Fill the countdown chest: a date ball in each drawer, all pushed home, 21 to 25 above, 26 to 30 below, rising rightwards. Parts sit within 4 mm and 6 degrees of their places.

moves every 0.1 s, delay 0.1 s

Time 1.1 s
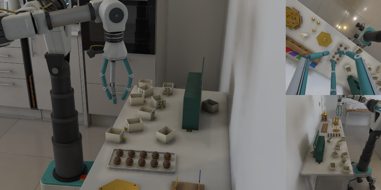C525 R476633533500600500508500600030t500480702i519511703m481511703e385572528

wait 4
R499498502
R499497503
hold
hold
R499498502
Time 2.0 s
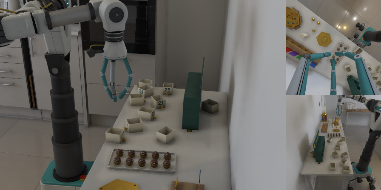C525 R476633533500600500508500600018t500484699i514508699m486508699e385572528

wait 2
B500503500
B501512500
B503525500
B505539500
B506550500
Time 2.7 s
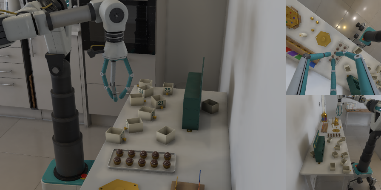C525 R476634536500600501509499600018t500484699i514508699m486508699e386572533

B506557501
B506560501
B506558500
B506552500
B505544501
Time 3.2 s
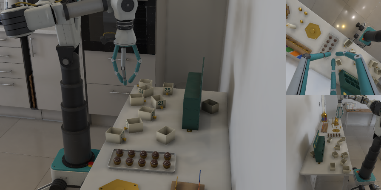C525 R483632570500600500508501600018t500484699i514508699m486508699e392572563

B504533500
B503520500
hold
hold
hold
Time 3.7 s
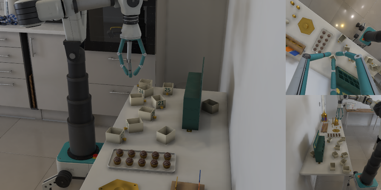C525 R486632586500600500508500600018t500484699i514508699m486508699e395571579

hold
hold
hold
R499497506 B500500500
R499503503e498501501
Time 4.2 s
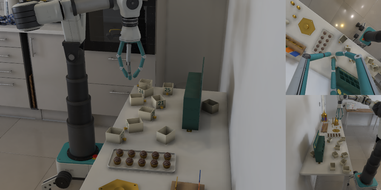C525 R486633583500600500508500600018t500484699i514508699m486508699e395572578

R499511500e498507501
R499521500e499515501
R499527501e499518501
R499531501e498518501
R499528501e499516501
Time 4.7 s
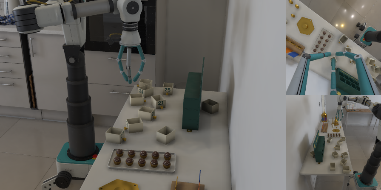C525 R486639583500600500508500600018t500484699i514508699m486508699e395576578

R500523501e499514502
R500522502e499516502
R499525502e500519502
R499527502e499520502
R499526501e499520502
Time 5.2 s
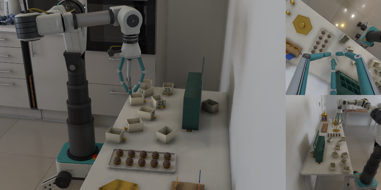C525 R486651583500600500508500600018t500484699i514508699m486508699e394583579

R499521501e499518502
R499512501e499511502
Re499503502
R499500502
hold
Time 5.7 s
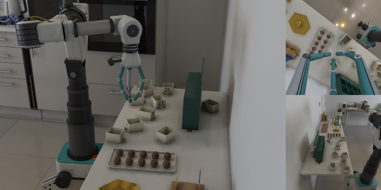C525 R486659583500600500508500600018t500484699i514508699m486508699e394589579

hold
R501499503
R511496511500497500500t500502500i497498499m503498499
R524494521500494500500t500509497i488493495m512493495
R536492530500491500500t500501499i497498499m503498499
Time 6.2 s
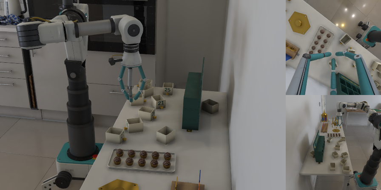C525 R488658585500600500506500600015t500486699i512507699m488507699e395590579

R542491535500490500500t500507498i490495497m510495497e566584495
R543490536500490500500t500496502i506504503m494504503e573574504
R543488537500490500500e568543509
R544488538499489500500t500495502e559515510
R548487542499488500500e558497512
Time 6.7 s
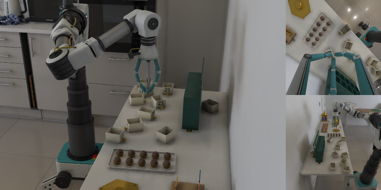C525 R505655599500600501492499600013t500487699i511506699m489506699e421619578

R554486546499486500500e562490516
R560485550500485499500e566486521
R563484553500485499500e567482526
R564484555500484499500e565473530
R565484555500484499500e560464533
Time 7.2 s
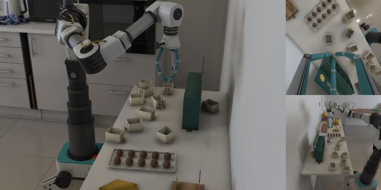C525 R529650618499600500472499596015t500486699i512507699m488507699e448616586

R565486555500485499500e556457537
R565488555500486499500e552452542
R565491554500487498500
R566493554500487498500
R566496554499488498500
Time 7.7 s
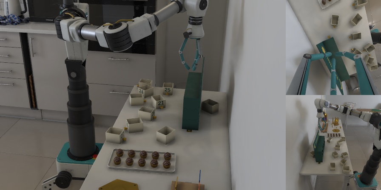C525 R556645642499600501453499588015t500486699i512507699m488507699e473599604

R566497555499488499500
R563500554500489499500
R558504551500489499500
R547520542500491498500
R533537530499493498500e521507554
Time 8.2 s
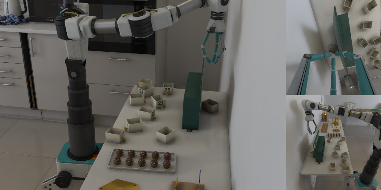C525 R583645663499600501439499579015t500486699i512507699m488507699e495594637

R519555517e512519527
R509565507e504528505
R502571502
R499573501
R498570501
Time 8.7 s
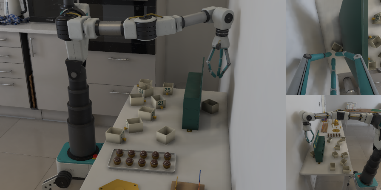C525 R590670669500600500435500576015t500486699i512507699m488507699e500602649

R498565502
R498555502
R498543502
R498528501500500500500
hold
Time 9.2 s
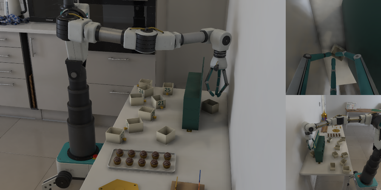C525 R590694669500600500435500576015t500486699i512507699m488507699e500616648

hold
hold
hold
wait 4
R498507500
R498515499
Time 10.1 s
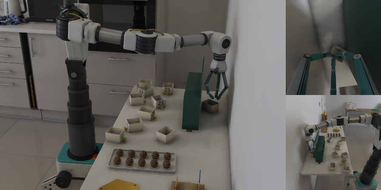C525 R590697669500600500435500576015t500486699i512507699m488507699e500618649

R499522499500499500500
R499522499
R498521500
R498517500
R498511500
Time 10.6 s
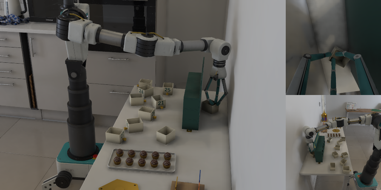C525 R590705669500600500434500575015t500486699i512507699m488507699e499622651

hold
hold
hold
Rt500505500i497497500m503497500
hold
Rt500505500i497497500m504497500
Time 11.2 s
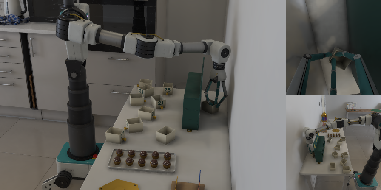C525 R590708669500600500434500575012t500487699i510507699m489507699e499624652

Rt500505500i496498500m504498500
Rt500500499i496498500m504498500
Rt500499500i496497500m499500500
Ri495497500
Rt500518493i483490491m519489491
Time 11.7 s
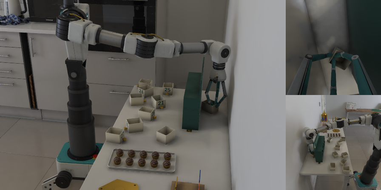C525 R590708669500600500434500575004t500490700i506504700m493504700e499624652

Rt500534484i465479478m539478477
Rt500544475i453471463m551471463
R498495501t500541477i453471463
R498489501t500540478
R498481500
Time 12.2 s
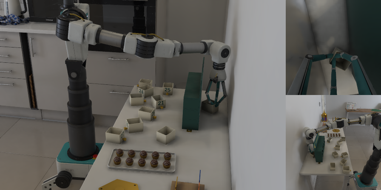C525 R590708669500600500434500575000t500495697i502504699m496504698e499624651

R497474497
R495469486
R492468469
R489471450e489485464
R486479435e484488459
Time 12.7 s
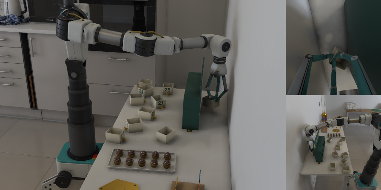C525 R589698664500600500434500575000t500495697i502504698m496504698e498619645

R484485425e483491460
R483488421e483495464
R483489420e483496469
R483489420e486495475
R483490420e488495481
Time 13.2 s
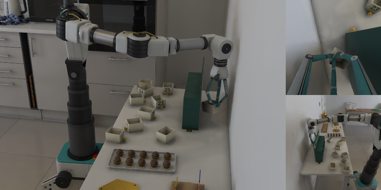C525 R584692634500600500434500575000t500495697i502504698m496504698e491615627

R483491420e492495489
R481493423500501500500
R478495428500502500500
R468498435499505500500
R455501439499508500500
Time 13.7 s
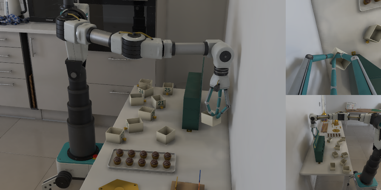C525 R578689600500600501435499576000t500495697i502504698m496504698e487613620

R443503444499511500500
R435503450499514500500e438503441
R429504457500516500500e432500444
R426503464500517500500
R422503472501517500500
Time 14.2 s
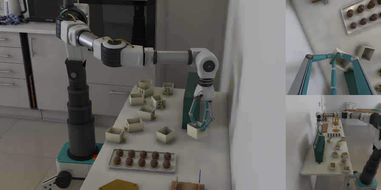C525 R557691576500600500448500585000t500495697i502504698m496504698e465614597

R420502483501518500500
R419503497501518500500
R420504512500518500500
R423507526500516501500
R427512537501515501500
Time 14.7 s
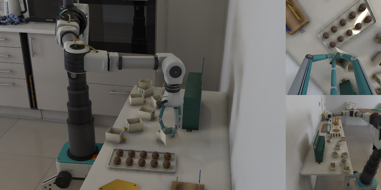C525 R524693569501600500472501596000t500495697i502504698m496504698e431613580

R438519540501513501500
R451527536501511501500
R468529526501507501500
R483526515
R493520507
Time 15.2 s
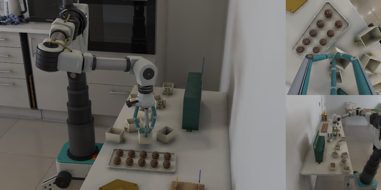C525 R500702582500600499489501599000t500495697i502504698m496504698e409611577

R497516503
R499511502
hold
hold
hold
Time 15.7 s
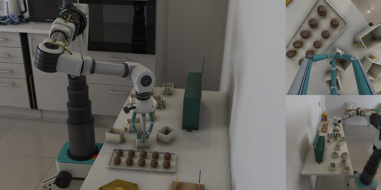C525 R498708583500600500490500600000t500494697i502504698m496504698e409612577

Rt500512493i482487490m520487490
Rt500489498i505501501m497501501
Rt500492496i505501501m497501501
Rt500490497
Rt500489502i502501501
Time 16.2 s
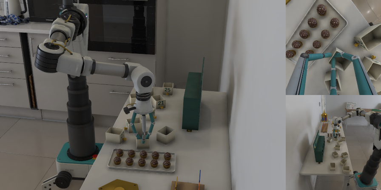C525 R498709584500600500490500600006t500486694i506504699m494504699e410612577

Rt500494503i504501501m498501501
Rt500500503i505502501
Ri506502502m497501502
Rt500502501i506502502m496501502
Ri506501502
Rm495501501
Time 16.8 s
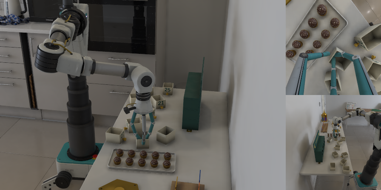C525 R498709583500600500490500600012t500480698i508505700m493505700e410612577

Ri505500501m494501500
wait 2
R499494501t500501502i504502500m495503501
R499487501t500502502m496502501
R499481501t500503499i494497496m506496497
R499478501t500512495i481489491m518489491
R499479501t500516493i477487488m523487488
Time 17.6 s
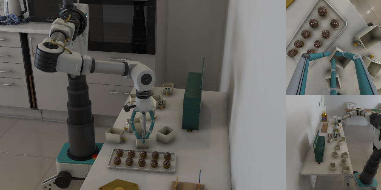C525 R498706583500600500490500600013t500483699i509505699m491505699e409611577

R499482501t500499503i508506503m492506503
R499487501i509508504
Rt500493503i506506503m494506503
Rt500499500i504502501m496502501
Rt500501500i501501500m499501500
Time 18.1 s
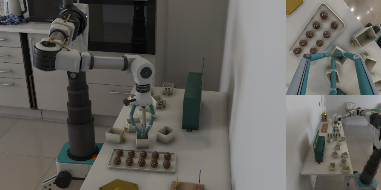C525 R498700583500600500490500600014t500485700i511506699m489506699e408610577

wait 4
R500499501
hold
hold
hold
Rt500485500i501501500m512493497
Rt500484500m523487489
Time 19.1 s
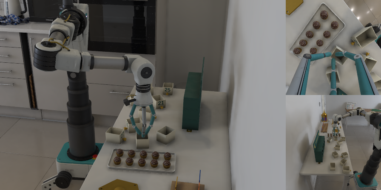C525 R499700583500600500490500600015t500486699i512507699m488507699e408610577

Rt500483500m522487489
Rt500484500m521488487
Rm519489486
Rm515491487
Rm509495489
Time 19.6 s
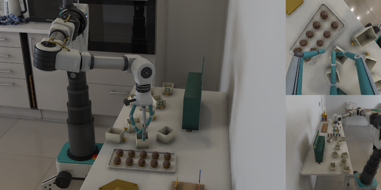C525 R499700583500600500490500600040t500459700i513508699m520488682e408610577

Rm505497491
Rm504498491
Rm503498491
Rm503498491
Rm503498491
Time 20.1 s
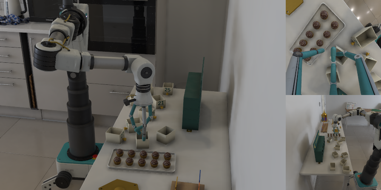C525 R499700583500600500490500600050t500457700i513508699m532482665e408610577

Rm502499491
Rm502499491
R501500498499502502500m502499491
R503503492497504505500m501499491
R506505484493509512500m501500491
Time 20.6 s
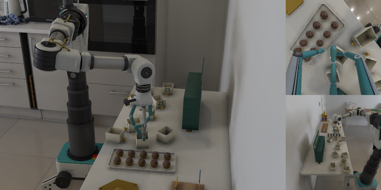C525 R499700583499600500491500600053t500457700i513508699m536479650e408610577

R509504479489514520500m501500491e557511505
R511503478487517525500m500500493e569513510
R511502479487517526500e572514515
R508506485490514521500m500500499
R504513492493510515500
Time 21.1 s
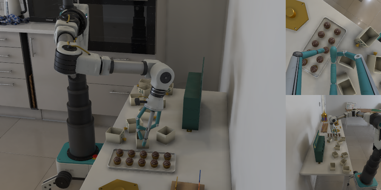C525 R501702574472596490508513599054t500457700i513508699m537479637e429615580

R501514497496506509500
R499510499
hold
hold
hold
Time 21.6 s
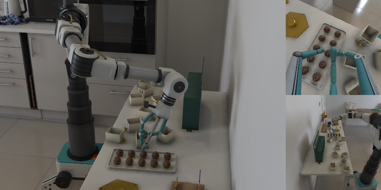C525 R501706571458590487514520597054t500457700i513508699m537479637e441619584

Ri490494499
hold
Ri492495499
hold
hold
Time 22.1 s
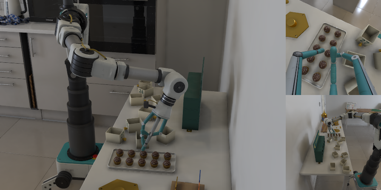C525 R501706571458590487514521597047t500457700i504502698m537479637e441619584

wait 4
R499504499500499500500
R498510497
R498515496
R498515497
R499514499
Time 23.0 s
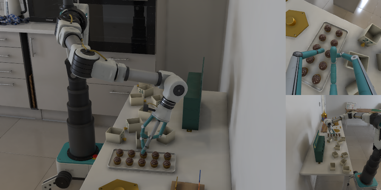C525 R501710570458590487513521597046t500457700i503502698m537479637e441620584

R499512500
R499508501
R499504501
hold
hold
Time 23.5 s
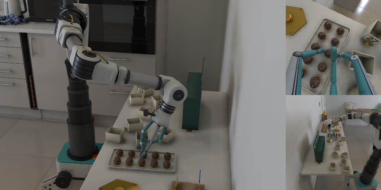C525 R501714570458590487513521597046t500457700i503502698m537479637e442622584

hold
Rt500507500
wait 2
Rt500505500
Rt500507499i499497499
Rt500508499i499496499
Ri499494498
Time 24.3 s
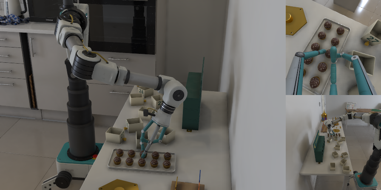C525 R501714570458590487513521597042t500464700i503504698m537479637e442622584

Rt500506499i499492498
Ri498490497
hold
hold
R499492501
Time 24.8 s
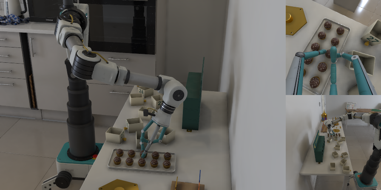C525 R501714570458590487513521597041t500465700i503502698m537479637e442622584

R499485503
R500473508
R502466517500501500500
R505463534501503500500
R509465551501505500500e507489502
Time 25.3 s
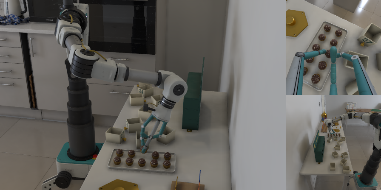C525 R501708572458590487514521597041t500465700i503502698m537479637e441620584

R511472565502506500500
R512480573502506500500
R512487577502506500500
R513492578502507500500
R513495579503508500500
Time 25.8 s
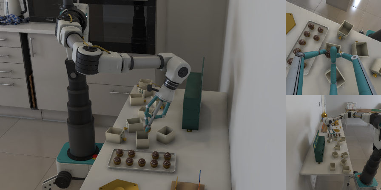C525 R505698597458590492521519596041t500465700i503502698m537479637e446617585

R513497579503508500500e528505515
R513499579503508500500e530504517
R513499579503508499500e531504519
R512500579503508499500e532506521
R512500579503508499500e532507523
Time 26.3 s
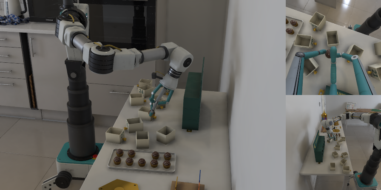C525 R511697630458591499532516594041t500465700i503502698m537479637e458619592

R512501579503508499500
R513500579503507499500
R513500579502507499500
R512499578502506499500
R511499573502506499500e531505533
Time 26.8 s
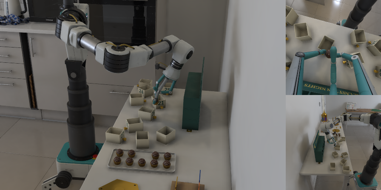C525 R516697664459591506541512590041t500465700i503502698m537479637e472622604

R510500564
R507502547501503500500
R504505531
hold
R500502507
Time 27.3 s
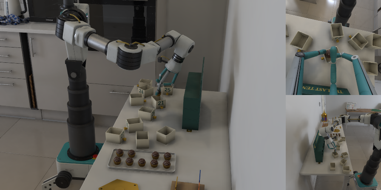C525 R520698688460591510546511588041t500465700i503502698m537479637e483624617

R499500502501500499500
hold
hold
R499499501
R500504501500501500500
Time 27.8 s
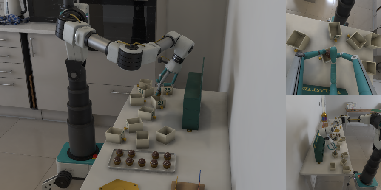C525 R520699689460591511547510588041t500465700i503502698m537479637e483625617

R500512501
R500520500500502500500
R500524500
R500524500
R499521501
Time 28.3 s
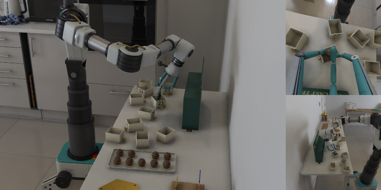C525 R520705689460591512548510587041t500465700i503502698m537479637e483628617

R499515501
R499508501
hold
hold
hold
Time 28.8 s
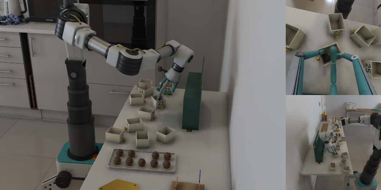C525 R520711689461591512548510587041t500465700i503502698m537479637e483631618

hold
Rt500492500i499500501
Rt500488500i499499501
Rt500486500
Rt500493500
R499499501499500500500t500499500i501504500
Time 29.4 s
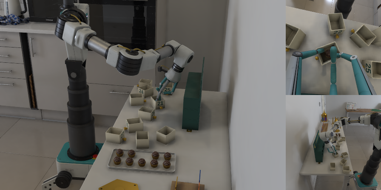C525 R520711689461591512548510587047t500455700i502499698m537479637e483631618

Rt500506501i502507500
Rt500511501i503510500
Rt500513500i504510500
Rt500510499i504506501
Rt500501499i502499501
